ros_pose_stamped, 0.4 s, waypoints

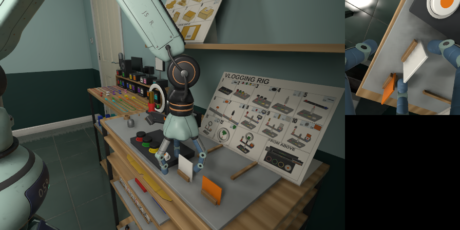R 439 -108 889, 0 0 -100, 95 32 0, 80, tips 0 -49 147, 41 24 147, -41 24 146. Base. Camera 281 -512 1195, 30 89 -35, 95 -32 1
pose: {position: {x: 0.4385, y: -0.1082, z: 0.8891}, orientation: {x: -0.585, y: -0.811, z: 0.000, w: 0.002}}
gripper: {position: 0.0803}
thumb: {thumb_x: 0.0000, thumb_y: -0.0485, thumb_z: 0.1468}
index: {index_x: 0.0415, index_y: 0.0243, index_z: 0.1467}
middle: {middle_x: -0.0414, middle_y: 0.0240, middle_z: 0.1464}
base: {forward: 0.0000, left: 0.0000, turn_left: 0.000}

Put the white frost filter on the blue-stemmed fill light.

pose: {position: {x: 0.4385, y: -0.1082, z: 0.8894}, orientation: {x: -0.585, y: -0.811, z: 0.000, w: 0.001}}
gripper: {position: 0.0689}
thumb: {thumb_x: 0.0000, thumb_y: -0.0415, thumb_z: 0.1469}
index: {index_x: 0.0362, index_y: 0.0203, index_z: 0.1467}
middle: {middle_x: -0.0361, middle_y: 0.0210, middle_z: 0.1464}
